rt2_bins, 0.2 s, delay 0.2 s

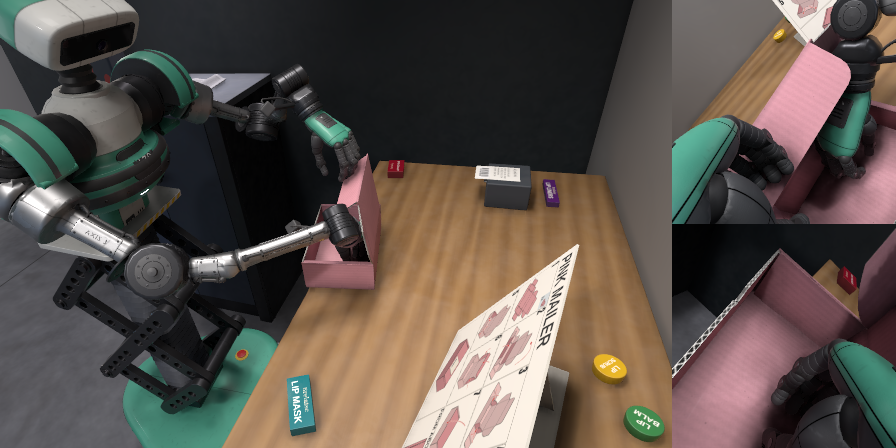R 534 62 19, 0 9 -100, -9 99 9, 20, tips 15 30 124, 21 65 125, 4 65 126, -12 66 122, -27 67 109. L 492 143 203, 1 0 -100, -92 38 -1, 36, tips 15 -21 124, 21 -72 125, 4 -72 125, -12 -72 121, -27 -75 109. Base. Camera 752 -673 649, -26 78 -57, 96 25 -9

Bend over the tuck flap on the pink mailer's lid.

0 130 129 139 127 126 128 181 128 128 128 128 128 128 128 128 128 128 128 128 128 128 128 128 128 128 128 128 128 158 128 128 128 128 128 128 128 128 128 128 128 128 128 128 128 128 128 128
